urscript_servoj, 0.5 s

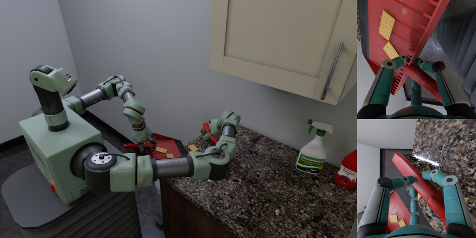R joints 81 37 -80 68 -90 66 -59, 680 -155 89, 30 62 -73, -33 -65 -69, 25, tips 0 -13 141, 23 9 145, -23 6 145. L joints 94 11 -91 126 -131 108 -72, 359 -20 83, 16 -5 -99, -88 -46 -12, 0, tips 0 3 145, 11 -8 145, -7 -3 146. Torso joints 389. Camera -151 -753 810, 60 60 -53, 70 -71 -2
servoj([1.4148, 0.6434, -1.3903, 1.1829, -1.5640, 1.1606, -1.0380]) # right
rq_move(210) # right
set_thumb([0.000, -0.013, 0.141]) # right
set_index([0.023, 0.009, 0.145]) # right
set_middle([-0.023, 0.006, 0.145]) # right
servoj([1.6429, 0.1939, -1.5885, 2.1996, -2.2925, 1.8869, -1.2605]) # left
rq_move(254) # left
set_thumb([0.000, 0.003, 0.145]) # left
set_index([0.011, -0.008, 0.145]) # left
set_middle([-0.007, -0.003, 0.146]) # left
set_torso([0.389])

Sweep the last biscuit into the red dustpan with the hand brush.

servoj([1.3401, 0.6441, -1.3920, 1.2379, -1.5738, 1.0821, -1.0286]) # right
rq_move(240) # right
set_thumb([0.000, -0.007, 0.139]) # right
set_index([0.000, 0.001, 0.134]) # right
set_middle([-0.001, 0.000, 0.134]) # right
servoj([1.6405, 0.1912, -1.5939, 2.1971, -2.2962, 1.8845, -1.2616]) # left
rq_move(181) # left
set_thumb([0.000, -0.026, 0.122]) # left
set_index([-0.024, 0.016, 0.110]) # left
set_middle([0.026, 0.018, 0.114]) # left
